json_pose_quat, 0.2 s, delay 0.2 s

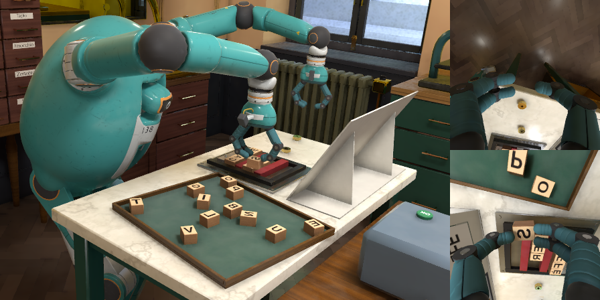R 484 -155 70, 1 -1 -100, -96 27 -1, 27, tips 0 -24 130, 12 20 131, -12 20 131. L 557 366 80, -1 0 -100, 99 -13 -1, 28, tips 0 23 130, 12 -22 131, -12 -22 131. Base. Camera 705 -1323 523, -23 91 -34, 96 27 6
{"right": {"position": [0.484, -0.155, 0.070], "rotation": [0.000, -0.603, 0.798, -0.006], "gripper": 0.027, "thumb": [0.000, -0.024, 0.130], "index": [0.012, 0.020, 0.131], "middle": [-0.012, 0.020, 0.131]}, "left": {"position": [0.557, 0.366, 0.080], "rotation": [0.003, -0.752, -0.659, 0.001], "gripper": 0.028, "thumb": [0.000, 0.023, 0.130], "index": [0.012, -0.022, 0.131], "middle": [-0.012, -0.022, 0.131]}, "base": [0.000, 0.000, 0.000]}

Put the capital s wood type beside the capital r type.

{"right": {"position": [0.494, -0.046, 0.061], "rotation": [0.001, -0.557, 0.831, -0.003], "gripper": 0.013, "thumb": [0.000, -0.014, 0.125], "index": [0.012, 0.013, 0.127], "middle": [-0.012, 0.011, 0.127]}, "left": {"thumb": [0.000, 0.024, 0.130]}}
